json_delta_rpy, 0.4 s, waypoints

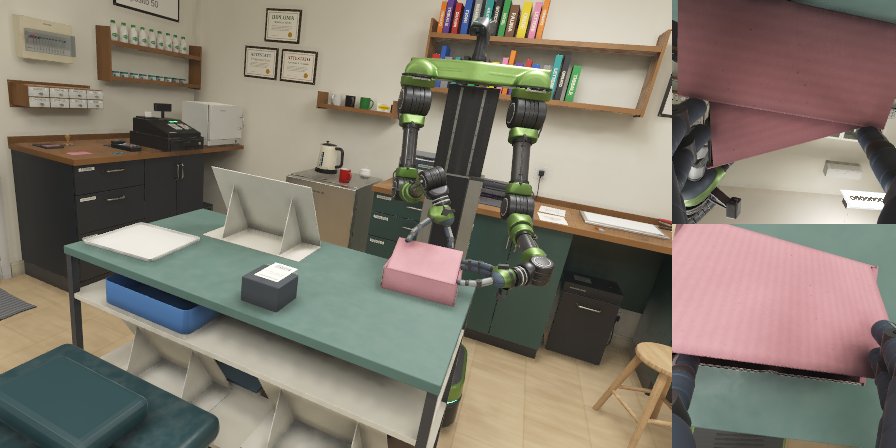R 556 -3 993, 48 -11 -87, 22 -94 24, 126, tips 0 -77 145, 12 74 147, -12 74 147. L 612 121 947, -2 -99 -16, 100 0 -8, 116, tips 0 67 145, 12 -67 147, -12 -66 147. Base. Camera 1935 104 1439, -91 -29 -29, -34 93 12

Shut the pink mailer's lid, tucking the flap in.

{"right": {"position": {"x": -3.7, "y": -1.8, "z": -11.3}, "rotation": {"roll": 0.5, "pitch": 2.5, "yaw": -0.3}, "grip": 0.94, "thumb": {"thumb_x": 0.0, "thumb_y": 6.1, "thumb_z": 2.2}, "index": {"index_x": 0.0, "index_y": -0.5, "index_z": 0.2}, "middle": {"middle_x": 0.0, "middle_y": -1.0, "middle_z": 0.0}}, "left": {"position": {"x": -0.2, "y": -1.0, "z": -5.8}, "rotation": {"roll": 0.5, "pitch": 0.3, "yaw": -0.1}, "thumb": {"thumb_x": 0.0, "thumb_y": 0.1, "thumb_z": 0.6}, "index": {"index_x": 0.0, "index_y": 3.4, "index_z": 0.9}, "middle": {"middle_x": 0.0, "middle_y": -0.3, "middle_z": -0.1}}, "base": {"forward": 0.1, "left": 0.3, "turn_left": 0.0}}
